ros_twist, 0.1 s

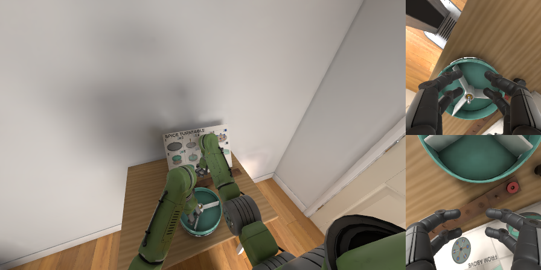R 575 -144 93, -1 -1 -100, 36 93 -1, 40, tips 18 -28 131, 18 28 131, -18 28 130, -18 -28 130. L 383 -5 128, 0 0 -100, 78 63 0, 39, tips 18 27 147, 18 -28 147, -18 -28 146, -18 28 146. Base. Camera 118 -18 756, 77 -16 -61, -20 -98 0

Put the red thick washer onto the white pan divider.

right_twist: {linear: {x: 0.019, y: 0.198, z: -0.055}, angular: {x: -0.03, y: 0.02, z: 0.30}}
right_gripper: {position: 0.040}
right_thumb: {thumb_x: 0.000, thumb_y: 0.000, thumb_z: 0.000}
right_index: {index_x: 0.000, index_y: 0.000, index_z: 0.000}
right_middle: {middle_x: 0.000, middle_y: 0.000, middle_z: 0.000}
right_ring: {ring_x: 0.000, ring_y: 0.000, ring_z: 0.000}
left_twist: {linear: {x: -0.053, y: 0.090, z: -0.017}, angular: {x: 0.06, y: -0.06, z: 0.63}}
left_gripper: {position: 0.039}
left_thumb: {thumb_x: 0.000, thumb_y: 0.000, thumb_z: 0.000}
left_index: {index_x: 0.000, index_y: 0.000, index_z: 0.000}
left_middle: {middle_x: 0.000, middle_y: 0.000, middle_z: 0.000}
left_ring: {ring_x: 0.000, ring_y: 0.000, ring_z: 0.000}
cmd_vel: {linear: {x: 0.000, y: 0.000}, angular: {z: 0.00}}
